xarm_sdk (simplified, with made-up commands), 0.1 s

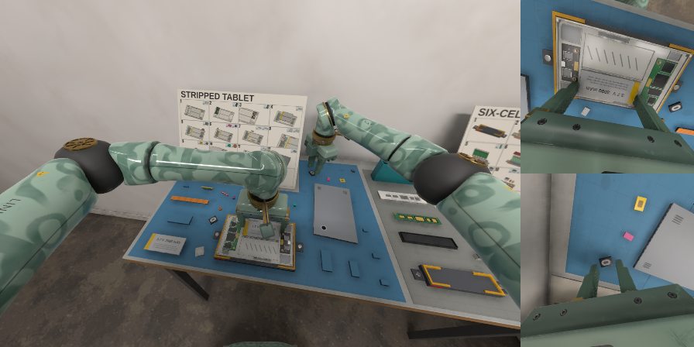R 648 -199 855, 1 -1 -100, -93 -36 -1, 31. L 422 -7 852, 0 0 -100, 15 99 0, 100. Base. Head 0 45. Camera 184 0 1291, 71 0 -71, 0 -100 0
right.set_servo_cartesian([648.3, -198.7, 855.2, -179.7, -0.5, -68.6])
right.set_gripper_position(238)
left.set_servo_cartesian([422.4, -6.8, 851.7, 180.0, 0.0, 171.3])
left.set_gripper_position(773)
base.move(0.0, 0.0, 0.0)
head.move(-0.1, 44.9)

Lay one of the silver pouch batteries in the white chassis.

right.set_servo_cartesian([648.4, -198.6, 855.1, -179.7, -0.5, -68.6])
left.set_servo_cartesian([422.3, -2.7, 863.6, 179.9, 0.0, 171.3])
left.set_gripper_position(850)
base.move(0.1, 0.1, 0.0)
head.move(-0.2, 45.0)
